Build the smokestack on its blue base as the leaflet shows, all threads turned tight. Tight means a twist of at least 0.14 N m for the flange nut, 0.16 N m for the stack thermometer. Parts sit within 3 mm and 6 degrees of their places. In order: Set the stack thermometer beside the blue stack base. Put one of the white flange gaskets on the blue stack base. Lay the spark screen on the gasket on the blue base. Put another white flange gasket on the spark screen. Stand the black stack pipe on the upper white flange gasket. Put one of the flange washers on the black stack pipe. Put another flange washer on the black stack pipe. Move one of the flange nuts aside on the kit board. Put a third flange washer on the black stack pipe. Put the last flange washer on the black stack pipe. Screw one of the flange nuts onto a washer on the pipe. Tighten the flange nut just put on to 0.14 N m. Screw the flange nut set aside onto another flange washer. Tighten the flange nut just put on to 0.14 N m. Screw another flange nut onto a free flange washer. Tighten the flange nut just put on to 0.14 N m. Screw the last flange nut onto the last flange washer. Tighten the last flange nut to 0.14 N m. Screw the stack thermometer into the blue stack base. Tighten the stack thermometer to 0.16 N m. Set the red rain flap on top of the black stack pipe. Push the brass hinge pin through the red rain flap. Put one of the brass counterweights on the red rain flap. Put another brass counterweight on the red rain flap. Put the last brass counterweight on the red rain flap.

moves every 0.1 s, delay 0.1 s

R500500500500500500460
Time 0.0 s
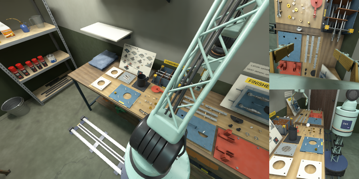C548 R628653407500600500554500584176e585470357

R494499496501500502460
R486499491503500504460
R475497482505500508460
R465496476507499511460
R459495471509499514460
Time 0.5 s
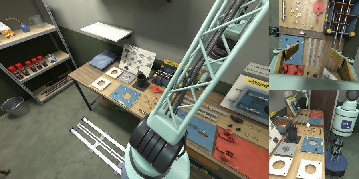C548 R621652402493600505554500584136e585468353

R456495470510499515460
R458495471509500516460
R460496473508499515461
R468496478506499513500
R478497485504499510500
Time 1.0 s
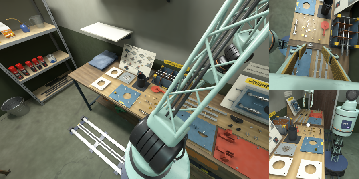C548 R598649386470593521553498585066e588463338

R488499492
R495501497500500504500
R498500500500500502500
hold
hold
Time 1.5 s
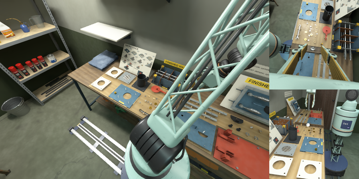C548 R595649384464591523553500585067e590463337

R500502500
R501506500e501506500
R500511500e500512499
R499516499e499517499
R500521500e501520501
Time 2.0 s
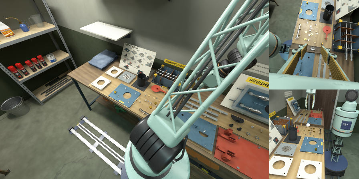C548 R595649384464591522553500585066e590463337

R500526500e504524503
R500526500e504524503
R500521500e500521500
R500520500e499521500
R500520500e499521499
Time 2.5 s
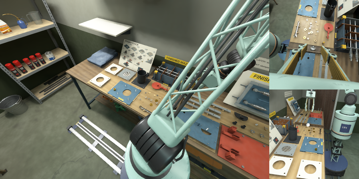C548 R595651384464591522553500585067e592464338

R500521500e500521500
R500520500e499520500
R500521500e500521500
R500520500e499521499
R500521499e499521499
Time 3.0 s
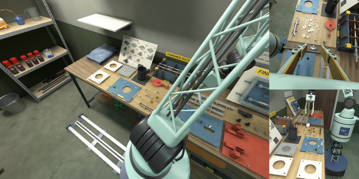C548 R595651384464591522553500585067e591464338

R500521500e499521500
R500522500e500522500
R500522500e500522500
R500522500e500522500
R500521500e500521500
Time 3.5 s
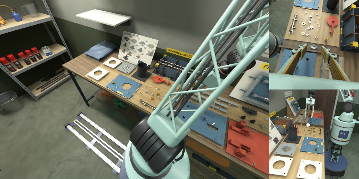C548 R595651384464591522553500585067e591464338

R500520500e499520500
R500520500e499520500
R500519500e498520499
R500515500e495517496
R500509500e495512496
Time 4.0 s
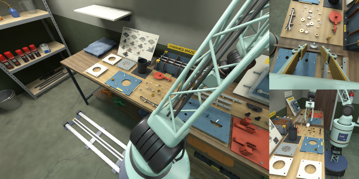C548 R595650384464591522553500585067e591464338

hold
hold
hold
R500502500
hold
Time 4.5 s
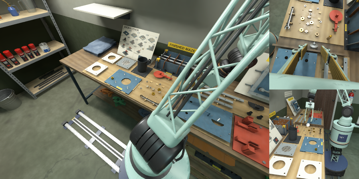C548 R595649384464591522553500585067e590463337

R499502501500500500496
R495509503498500498500
R491516505497500496500
R490519505498501496500
R493517503
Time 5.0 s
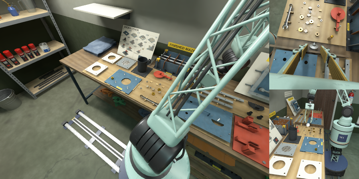C548 R592654386468593520553500585063e590465342

R495516503
R496514503500500500500
R496511502
R497509502
R498505502
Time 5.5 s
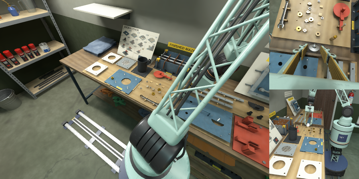C548 R590661387468593520554500584063e593470348

hold
hold
R500500499500500500483
hold
R500500500
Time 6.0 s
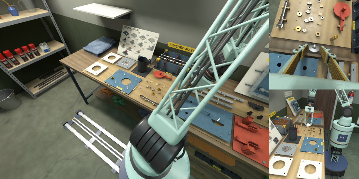C548 R590662387468593520554500584062e593470348

hold
hold
R500500500500500500495
hold
hold
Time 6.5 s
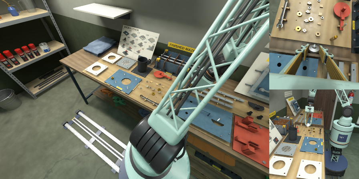C548 R590662387468593520554500584048e593470348

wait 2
R499497500
R498493501
R498485501
R497478502
R494472503502499499500
R490471506503497497500
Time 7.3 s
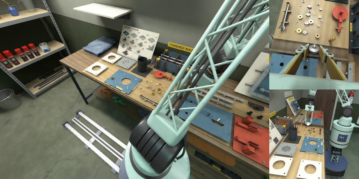C548 R589656388468593520554500584048e588466345

R479474509501493498500
R469481512497490499500
R462490515493487500500
R458496515492485501500
R457500516491484500500
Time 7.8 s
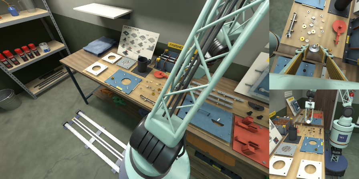C548 R574644393470595511539502592048e567457346

R459500514492485499500
R461500514492485497500
R462500513493486496500
R463500514493486495500
R464499512494486494500
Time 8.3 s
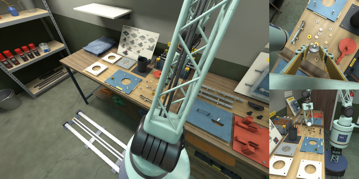C548 R553644400477597488513516598048e549459359

R466499512495486494500
R466500512495487493500
R467500513496487492500
R466500512497487491500
R467499512498487490500
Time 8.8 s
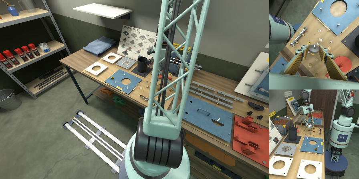C548 R535644407497597475492525596048e529462367

R467500511499487490500
R467500512499487489500
R468500512500487489500
R467500512501487488500
R466500512503487488500
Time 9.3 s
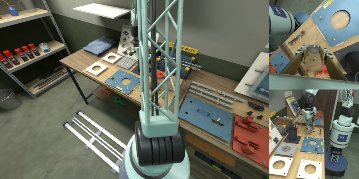C548 R518644413523594475475531592048e505465371

R465499513504487488500
R465499513504487487500
R464499513505487487500
R462500514507487487500
R461500515509486487500
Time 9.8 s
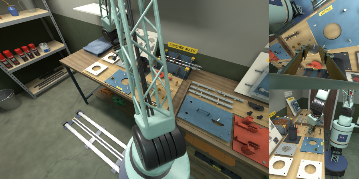C548 R501643419547587488463532587048e485469371

R459500516511485488500
R457500516512485488500
R455499517514484488500
R451499519517482489500
R449499519519481490500
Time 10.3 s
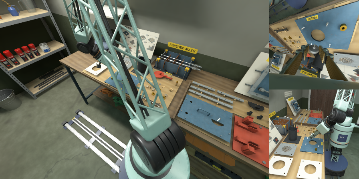C548 R479643427565574518448526581048e458477367

R453500517519481492500
R455503518519482495500
R450507521517483499500
R446511522516485501500
R452514521514486502500
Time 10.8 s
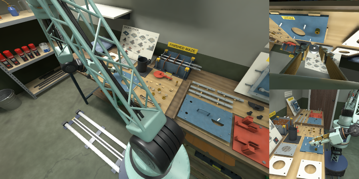C548 R450645438559552562425507566048e429491360

R464517517512487502500
R478521511506491501500
R488523506
R496521502499499499500
R500515501
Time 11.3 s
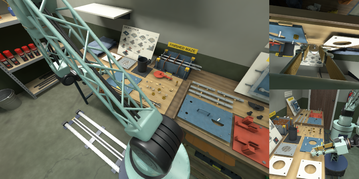C548 R436653444549543576416498555048e418503362

R501509500498500500500
R502505500
R501502500499500500500
hold
hold
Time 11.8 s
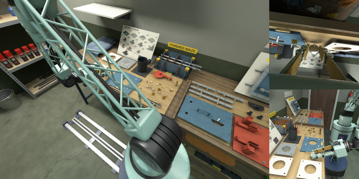C548 R435658444549544575416499555048e416506363

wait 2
R500504500
R500508501
R500508502
R500505501
hold
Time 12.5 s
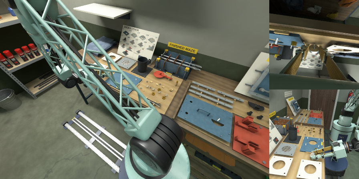C548 R436661445549544575416499555048e415509365

hold
hold
R500500500500500500510
hold
hold
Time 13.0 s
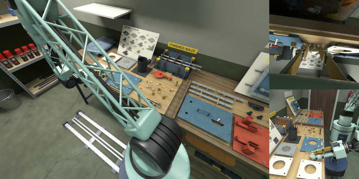C548 R435661445549544575416499555048e415509365

hold
hold
hold
hold
hold
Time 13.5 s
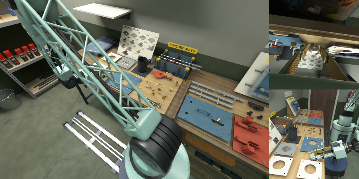C548 R435661445549544575416499555058e415509365

hold
R500496500
R500491500
R500482500
R500476500500501501500
R500474500500505504500
R499477501500510507540
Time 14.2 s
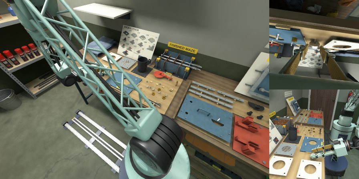C548 R435653445549545575417498555058e420501361

R494480506500516513540
R490482509500521517540
R489488510499523519540
R489495509498523519540
R489500510498521519540
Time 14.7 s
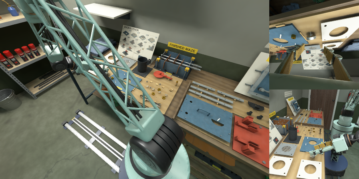C548 R432644448557560556443480579107e430492362

R487502511497520520540
R486503513497520521540
R486502514496520521533
R485503513496519521500
R486503513496519521500
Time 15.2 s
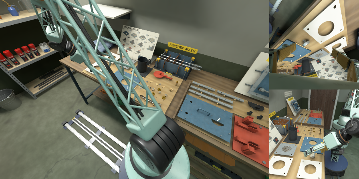C548 R424645454549581531485473595176e440490370

R486504513496518521500
R485504514496518521500
R485504513496518521500
R486504513496518521500
R488505512496518520500
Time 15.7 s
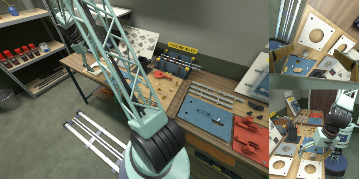C548 R417647459528595513523480595176e448490377

R489506510496517519500
R490509509496515517500
R492512508497511513500
R494516506497506507500
R497518502
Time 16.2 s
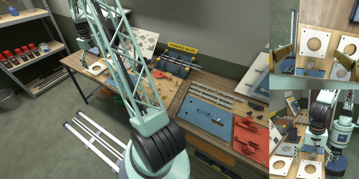C548 R410651465501600501554498584176e457493387

R499513501
R500507500
hold
hold
hold
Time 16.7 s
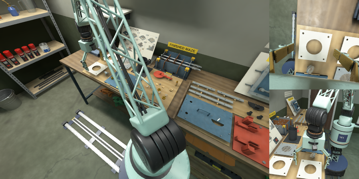C548 R410655466500600500554500584176e457495388

hold
hold
R500510500
R500518500499500500500
R500521500
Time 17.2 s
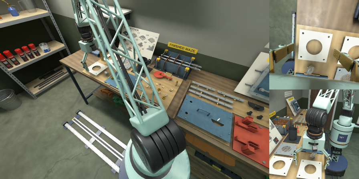C548 R410659466500600500554500584176e456497390

R500514500
R500507500
R500503500
hold
R500499499501500500475
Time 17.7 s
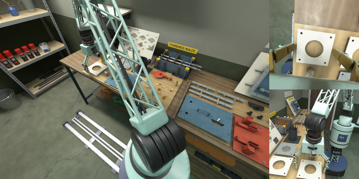C548 R410663466500600500554500584176e455499392

R500500500
R500500500500500500500
hold
hold
R500500500500500500492
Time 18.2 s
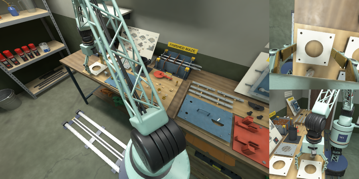C548 R410663466500600500554500584155e455499391

hold
hold
R500500500500500500504
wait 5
R502487499
R507475496
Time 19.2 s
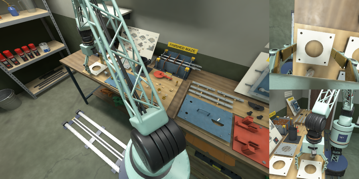C548 R410662466500600500554500584155e456498390

R524472485
R542481474
R554490468
R558495466
R558500466
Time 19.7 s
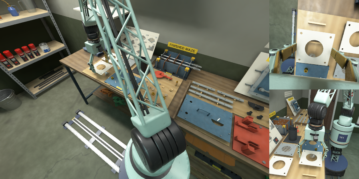C548 R428653455498600502554499584155e466485383

R559500465
R558499465
R558500465
R558500465
R558500466
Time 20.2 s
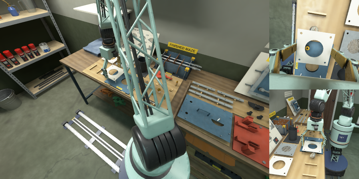C548 R462653435498600502554499584155e486470373

R556500467
R551502470
R534507480
R516511490
R504511497
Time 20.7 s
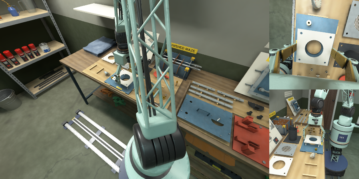C548 R483655423499600501554500584155e498466371

R501507500
hold
hold
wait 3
R500501500
R501502500
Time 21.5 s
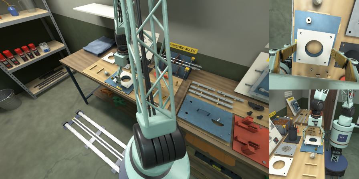C548 R483657423500600500554500584155e497467373

R501503500
R500504500
R500505500
R500506500
R500506500
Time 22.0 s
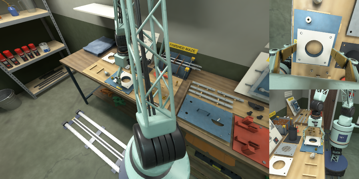C548 R483659423500600500554500584155e496469374

R500505500
R500505500
R500505500
R500505500
R500505500
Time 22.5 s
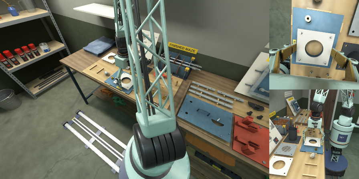C548 R483663423500600500554500584155e496470377

R500504500
hold
R500501500
R500500500
hold
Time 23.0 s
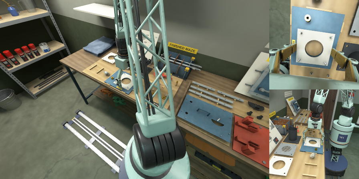C548 R483663423500600500554500584155e496471377

hold
hold
hold
hold
hold
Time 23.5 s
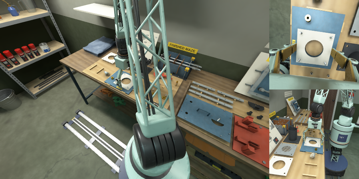C548 R483663423500600500554500584155e495471377

hold
hold
hold
hold
R500500500500500500521
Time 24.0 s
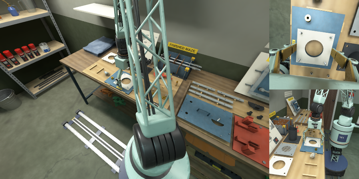C548 R483664423500600500554500584155e496471377

hold
hold
hold
hold
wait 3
R500490505
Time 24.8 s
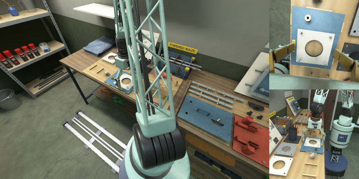C548 R483664423500600500554500584176e496471377

R499481514
R498482532
R497490550
R497495561
R496494563
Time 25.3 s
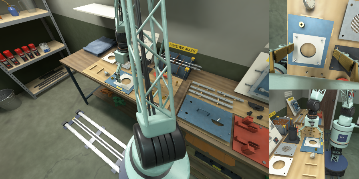C548 R482657438500600499554500584176e497473380

R496495563
R496495563
R497495563
R497495563
R497496559
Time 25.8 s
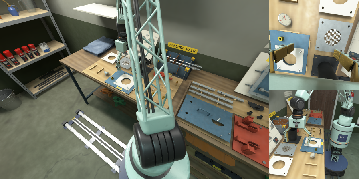C548 R480654471500600498554502584176e497485395

R497498553
R498504535
R499509517
R499509505
R500505502
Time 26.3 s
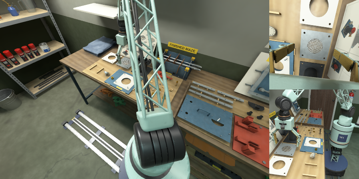C548 R479655489500600498554501584176e497494403

R500502501
hold
hold
hold
hold
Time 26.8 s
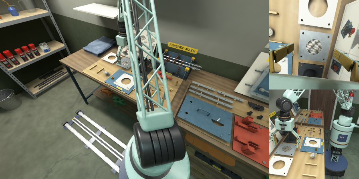C548 R479656490500600500554500584176e497494403

R500509500
R500518501
R500521501
R500515500
R500507500
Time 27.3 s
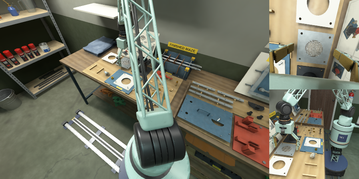C548 R479663490500600500554500584176e496498406

hold
R500500499
R500500499500500500475
hold
hold
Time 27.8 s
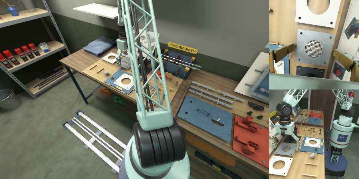C548 R479663490500600500554500584166e496498406

hold
hold
R500500500500500500492
hold
hold
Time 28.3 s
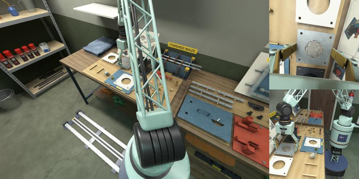C548 R479663490500600500554500584155e496498406

R500487500
R500471500
R500452495500500500504
R501443488
R502444474
